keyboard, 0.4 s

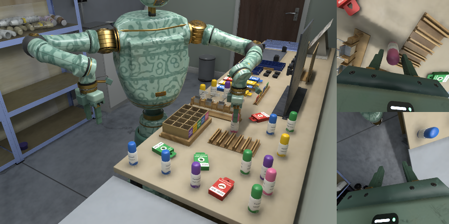R -297 510 898, 1 100 1, 79 0 -61, 51. L 301 612 1074, 1 100 -1, -28 0 -96, 50. Base. Camera 697, -1 48 88, 100 2 0

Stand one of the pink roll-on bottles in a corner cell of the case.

L> a1 r2 x24
